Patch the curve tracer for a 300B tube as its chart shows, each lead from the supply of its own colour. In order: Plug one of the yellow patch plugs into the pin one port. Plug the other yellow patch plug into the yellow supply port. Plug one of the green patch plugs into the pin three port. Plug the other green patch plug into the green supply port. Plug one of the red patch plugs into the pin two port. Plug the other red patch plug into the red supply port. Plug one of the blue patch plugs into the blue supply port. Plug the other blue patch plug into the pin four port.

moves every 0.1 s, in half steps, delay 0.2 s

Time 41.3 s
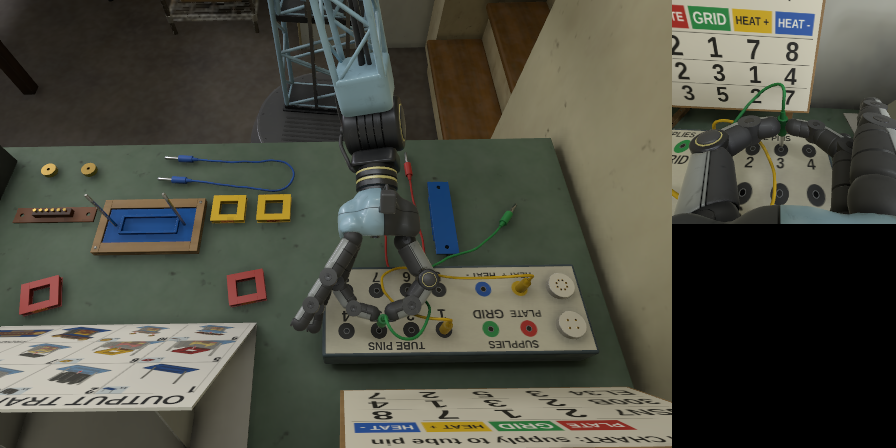C561 R511638290501526403400499499005t500483659i530606671m500512661r470593677e484514400

R498518501t500513492i500501499m500481488r500499500
R501516502t500511494m500484491
R499514503505502502500
R498512505519502506500r500501500
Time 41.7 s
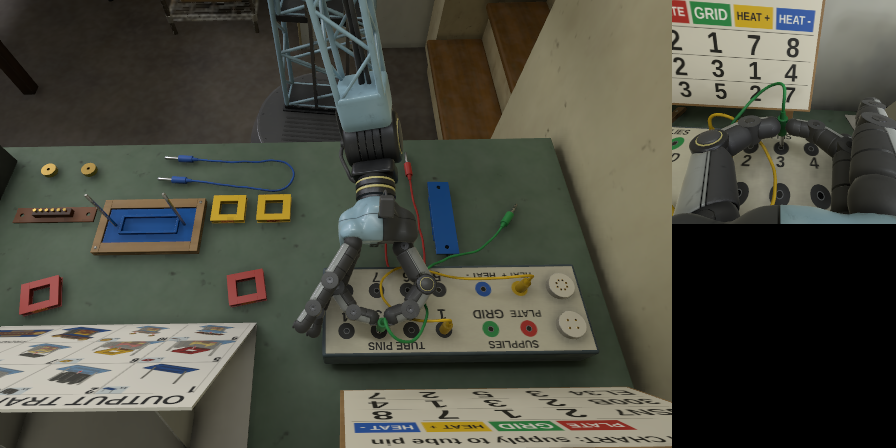C561 R512642290501521402400499499005t500483659i530605672m500512661r470593676e484522398

R498508505522500509500t500512493i500505497m500482489
R498506505514500506500t500514491m500479487
R497512504t500516490m500477485
R496514502t500518489m500474482
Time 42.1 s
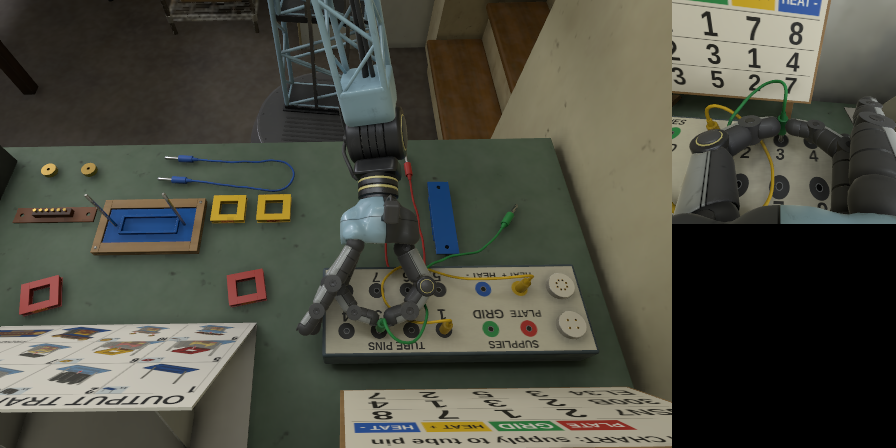C561 R512644290499531405400495499005t500483659i530604673m500512661r470594676e485519399

R496512502t500520487m500471479
R496508502t500521485m500469476
hold
Rt500522485
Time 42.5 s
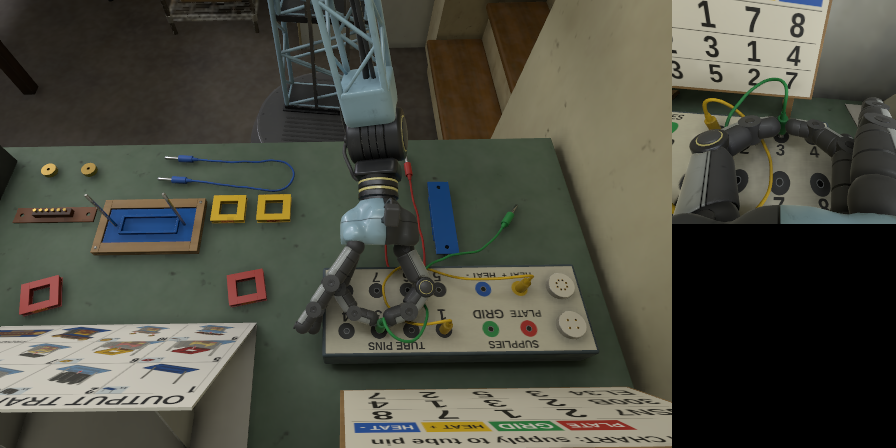C561 R512646291499532405400494499005t500483660i530607671m500512662r470594676e486519399

hold
hold
R497502499514502502500t500520486i500501499m500471478r500502499
R497500499530502503500t500512491i500505496m500483487r500513493
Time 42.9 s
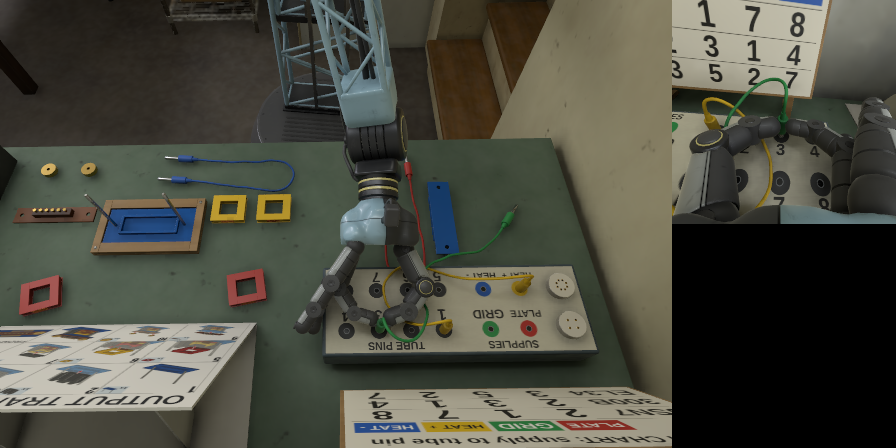C561 R512646291499532405400494499005t500483659i530608671m500512662r470594676e486519399

R497492499538502504500t500501497i500510493m500499496r500517491
R496488497538502504500t500496499i500520484m500507499r500522486
R497484495535502503500t500496499m500508499r500519487
R499482494535504503500t500496499i500512490r500514489
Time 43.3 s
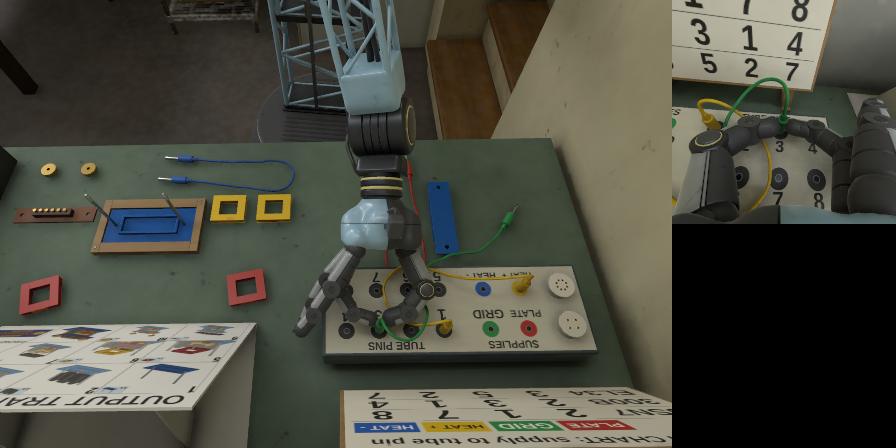C561 R511646291497551414400493499006t500483659i530610669m500512660r470608670e487512401

R503486496533504504500t500497499i500505496m500503500
R503488496530502503500e601474524
R499494498528502502500t500500501m500499500r500504496
R499492498523502502500t500501500
